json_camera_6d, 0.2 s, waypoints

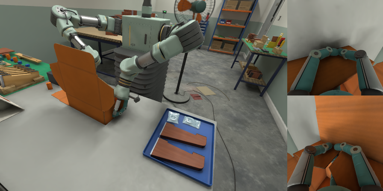R -360 14 773, -31 95 2, 75 23 62, 12, tips 0 -18 147, 9 1 142, -15 6 146. L -145 92 671, -34 93 16, 10 21 -97, 7, tips 0 14 143, 6 5 138, -12 -3 142. Base. Camera 476, 8 -83 -55
{"right": {"position": [-0.360, 0.014, 0.773], "rotation": [-0.584, -0.208, 0.785, 0.752, 0.226, 0.619], "gripper": 0.012, "thumb": [0.000, -0.018, 0.147], "index": [0.009, 0.001, 0.142], "middle": [-0.015, 0.006, 0.146]}, "left": {"position": [-0.145, 0.092, 0.671], "rotation": [0.936, 0.314, 0.161, 0.099, 0.207, -0.973], "gripper": 0.007, "thumb": [0.000, 0.014, 0.143], "index": [0.006, 0.005, 0.138], "middle": [-0.012, -0.003, 0.142]}, "base": [0.000, 0.000, 0.000]}

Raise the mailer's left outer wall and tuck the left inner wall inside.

{"right": {"position": [-0.355, -0.011, 0.768], "rotation": [-0.578, -0.220, 0.786, 0.762, 0.201, 0.616], "gripper": 0.037, "thumb": [0.000, -0.021, 0.147], "index": [0.027, 0.018, 0.148], "middle": [-0.022, 0.015, 0.147]}, "left": {"position": [-0.146, 0.094, 0.673], "rotation": [0.940, 0.306, 0.149, 0.077, 0.235, -0.969], "gripper": 0.006, "thumb": [0.000, -0.004, 0.133], "index": [-0.011, 0.006, 0.128], "middle": [0.014, 0.009, 0.124]}, "base": [0.000, 0.000, 0.000]}
